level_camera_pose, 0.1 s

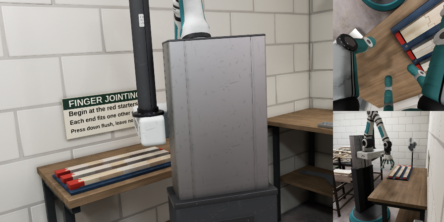R 64 290 1368, 1 100 -1, -56 1 83, 84, tips 0 -51 147, 112 -36 130, 29 40 147, -29 40 147, -113 -37 129. Base. Camera 439, -1 15 99, 100 7 0
R516572592501600499444501583084t500500500i500500500m500500500r500500500l500500500 B500500500

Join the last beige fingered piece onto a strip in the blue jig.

R521572591502600499444502583085i501500500r499501500l501500501
